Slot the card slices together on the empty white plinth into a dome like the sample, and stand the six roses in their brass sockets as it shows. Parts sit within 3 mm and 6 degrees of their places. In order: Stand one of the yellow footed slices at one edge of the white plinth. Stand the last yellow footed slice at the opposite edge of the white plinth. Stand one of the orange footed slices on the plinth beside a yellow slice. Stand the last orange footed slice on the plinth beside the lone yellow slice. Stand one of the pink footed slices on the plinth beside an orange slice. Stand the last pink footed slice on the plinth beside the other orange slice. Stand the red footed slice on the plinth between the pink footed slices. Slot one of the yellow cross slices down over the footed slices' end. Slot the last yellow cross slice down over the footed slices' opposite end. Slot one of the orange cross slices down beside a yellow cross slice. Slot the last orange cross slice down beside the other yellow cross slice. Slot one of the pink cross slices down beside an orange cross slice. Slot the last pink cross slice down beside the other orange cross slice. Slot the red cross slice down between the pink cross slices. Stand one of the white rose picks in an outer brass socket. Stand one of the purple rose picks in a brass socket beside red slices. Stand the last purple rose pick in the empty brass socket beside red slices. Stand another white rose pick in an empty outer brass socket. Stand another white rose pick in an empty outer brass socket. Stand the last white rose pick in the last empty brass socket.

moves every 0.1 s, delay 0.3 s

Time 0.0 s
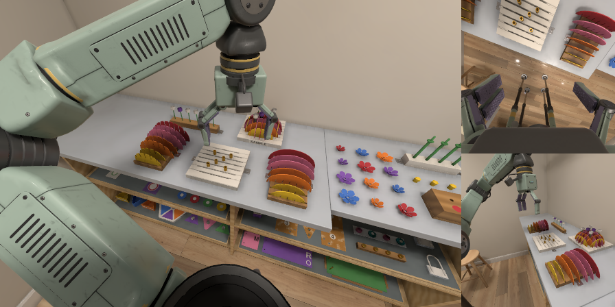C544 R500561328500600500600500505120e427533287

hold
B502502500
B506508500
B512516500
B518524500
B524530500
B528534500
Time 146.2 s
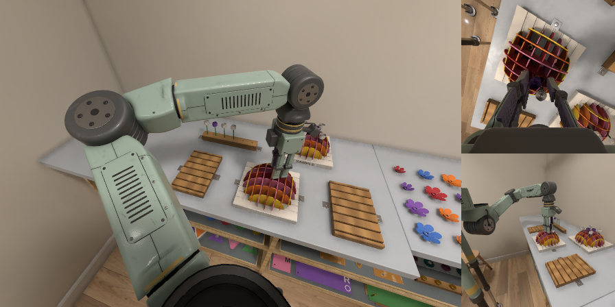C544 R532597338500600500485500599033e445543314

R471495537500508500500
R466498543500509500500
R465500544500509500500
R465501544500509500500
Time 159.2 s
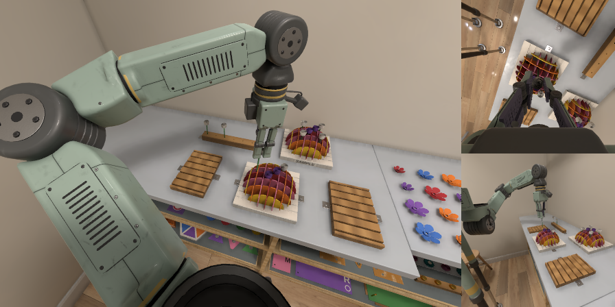C544 R517577334500600501487499599019e435535300

R500516500
R500506500
hold
R500500500
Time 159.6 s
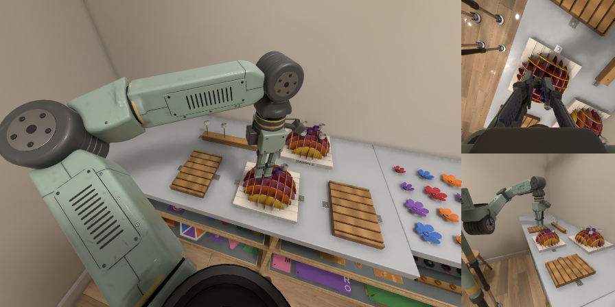C544 R518591331500600500485500599019e433541302

hold
R500503501
R500506500
R500508500
R500509500
R500509500
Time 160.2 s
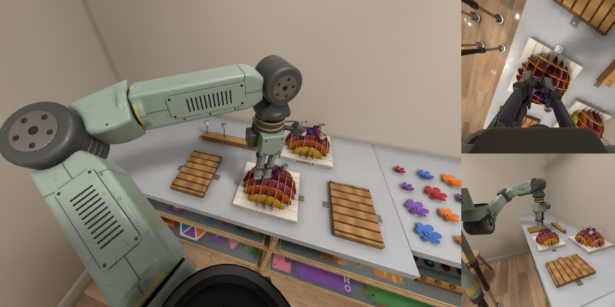C544 R518592331500600500485500599019e432542302

R500509500
R500507500
R500505500
R500503500
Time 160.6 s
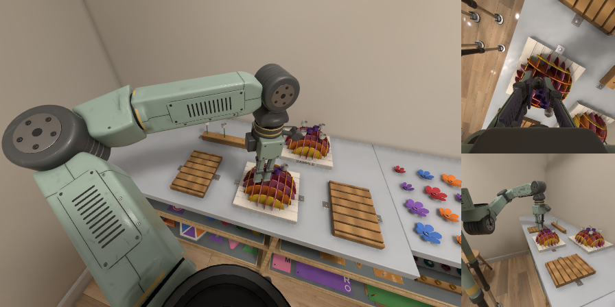C544 R518596331501600500485500599019e432544303

R500501500
hold
hold
R500501500500500500514
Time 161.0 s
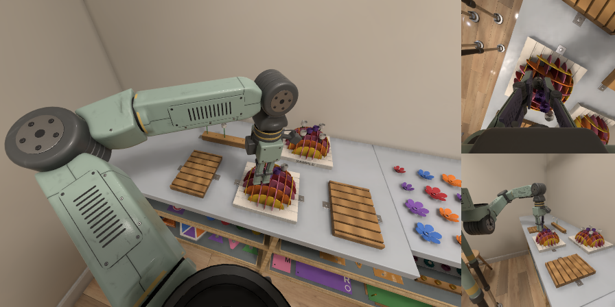C544 R518598331500600500485500599019e432545303

hold
hold
hold
hold
hold
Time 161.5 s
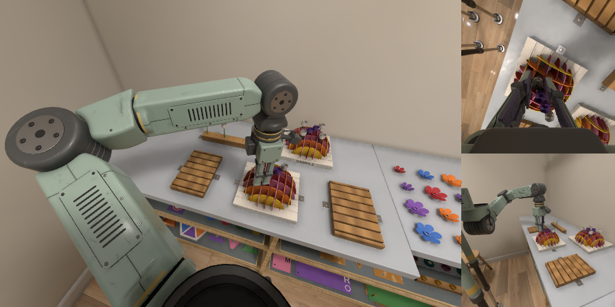C544 R518598331500600500485500599028e432545303

R500494500
R500485500
R498480505500501500500
R494483513500503501500
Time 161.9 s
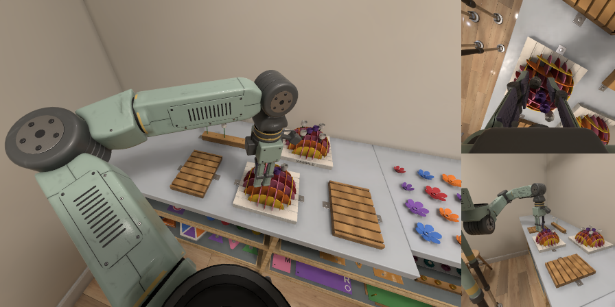C544 R518598331500600500485500599033e432545303

R490489525499505500500
R485495538500507500500
R482498546500509499500
R480499549500510500500
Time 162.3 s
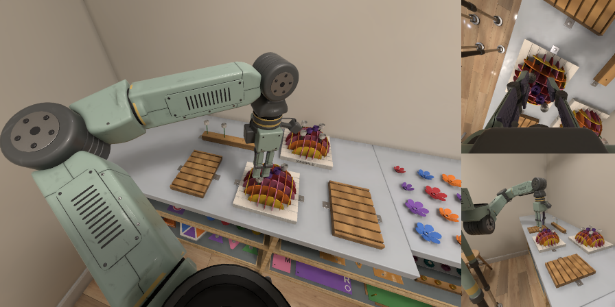C544 R516590335500600500488500599033e433543302

R480501548501509500500
R480501549501509500500
R480500549501510500500
R481500549501510500500
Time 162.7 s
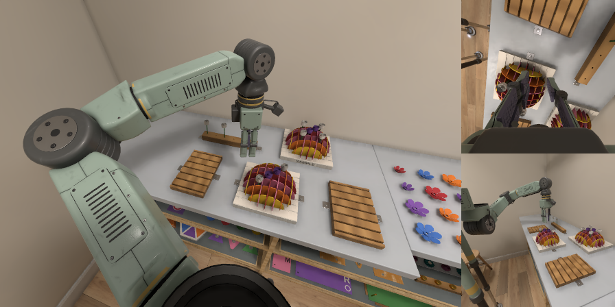C544 R509589354501600499501501600033e434547306

R480501550501510500500
R480501549501509500500
R481502549501509499500
R482506547501509499500
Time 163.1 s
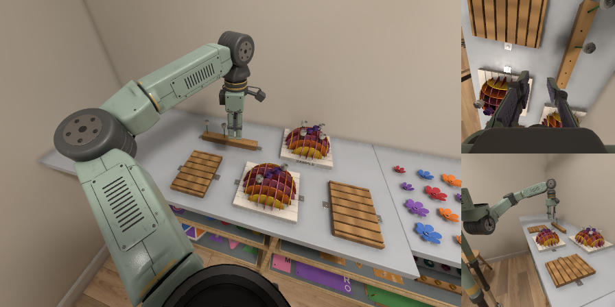C544 R500590375502600499515501599033e438550312

R484511539502508500500
R490516525502505501500
R495513512
R498507505501501500500
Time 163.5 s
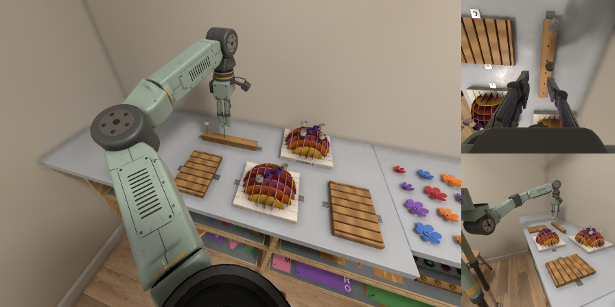C544 R492591395503600498528501596033e447553319

hold
hold
hold
R500506501
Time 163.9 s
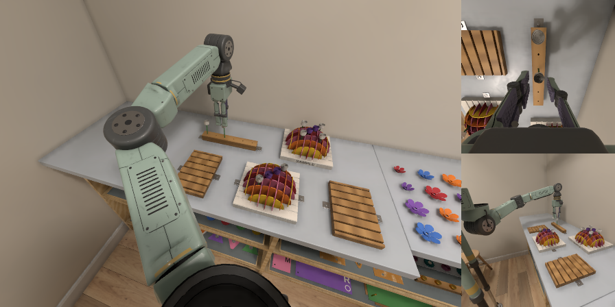C544 R490596400503600499531500595033e450555322

R500512501
R500514500
R500512500
R500507500
hold
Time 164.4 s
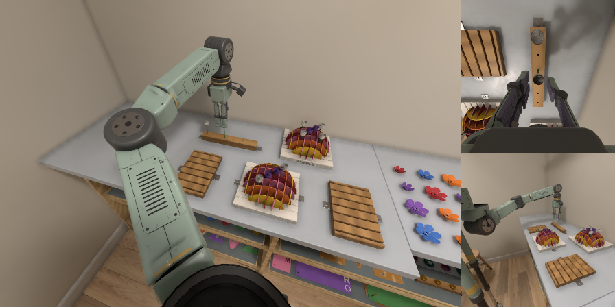C544 R490598400503600499531500595033e449557322

hold
R500500500500500500485
hold
hold
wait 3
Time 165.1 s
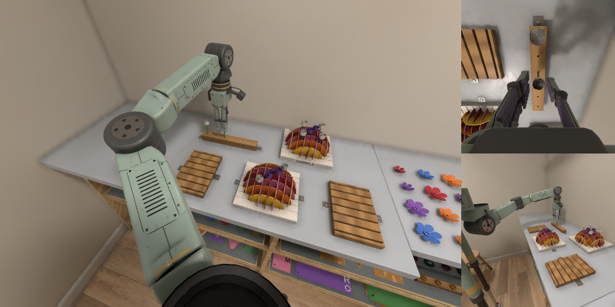C544 R490601400503600499531500595033e448558322

hold
hold
R500498500
R500490500
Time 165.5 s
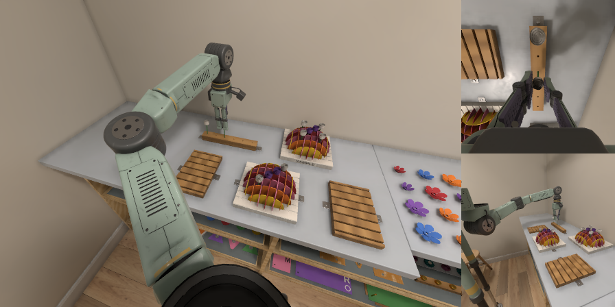C544 R490601400503600499531500595020e448558322

R500479500
R501467499
R502458497
R506453490500501500500
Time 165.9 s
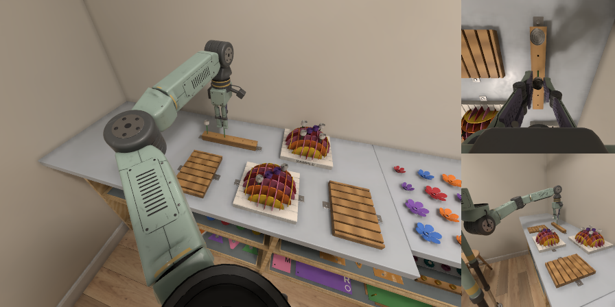C544 R490599400503600499531500595019e449557322

R511452482500502500500
R517460471500503501500
R523470461500504501500
R526484455500505500500
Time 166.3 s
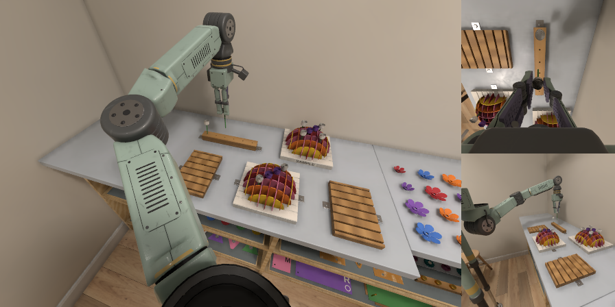C544 R492581397503600499532500595019e452549321

R528493451500505500500
R528499452499505500500
R529501451499505500500
R529501451499505500500
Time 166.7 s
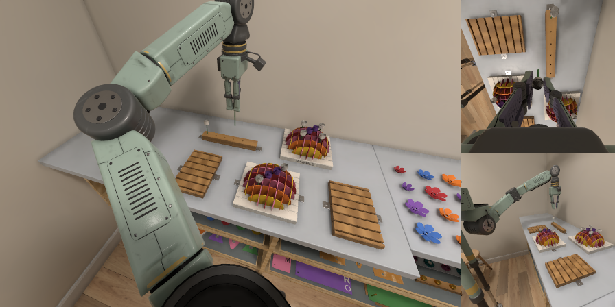C544 R502570380502600500538499593019e448542316

R529500451499505500500
R529500450499505500500
R529501451499505500500
R530501451499505500500
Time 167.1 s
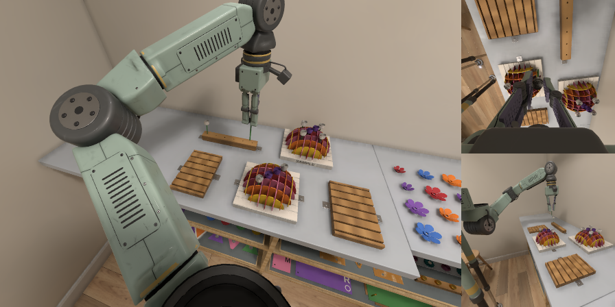C544 R514569359501600501545499589019e444540311

R529503451499505500500
R526510456499504500500
R521520464499503500500
R513536478499502500500
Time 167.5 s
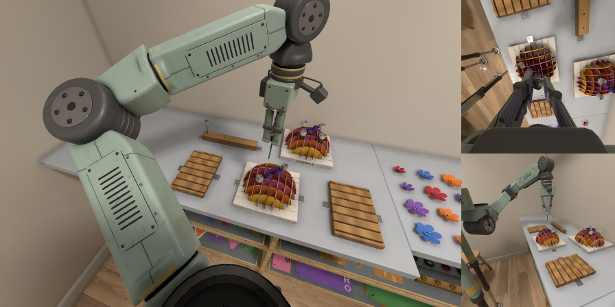C544 R525569341500600501550499586019e444537310

R506547491
R502542499
R500531500
R500517499
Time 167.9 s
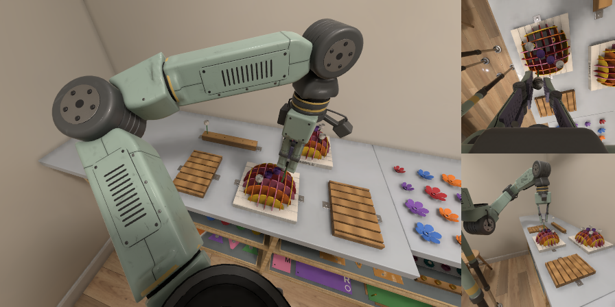C544 R533580326499600501554500584019e446537312

R500505500
hold
hold
R500503501
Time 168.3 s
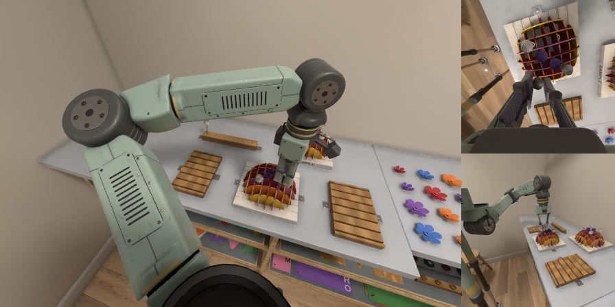C544 R533592326500600500554500584019e445543314

R500506501
R500508501
R500509500
R500509500
R500508500
